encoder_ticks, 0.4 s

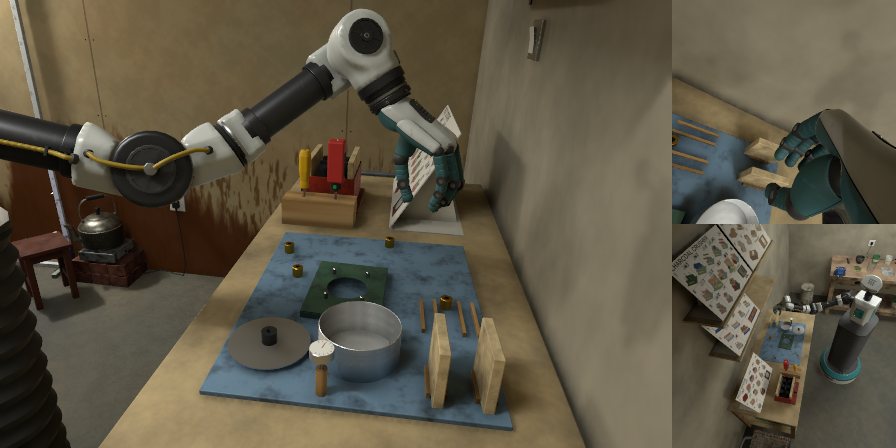R joints 62 40 58 -3 -95 39, 507 -657 277, 0 2 -100, 33 -94 -2, 26, tips 15 26 124, 21 67 125, 4 67 125, -13 68 121, -27 69 110. Torso joints 349. Base. Camera -66 -955 505, 72 57 -40, 63 -78 3
2752,2504,2706,2010,968,2488,26,15,26,124,21,67,125,4,67,125,-13,68,121,-27,69,110,349,0,0,2048

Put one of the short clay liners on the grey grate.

2752,2506,2703,2012,971,2487,26,15,26,124,21,67,125,4,67,125,-13,68,121,-27,69,110,349,1,0,2048
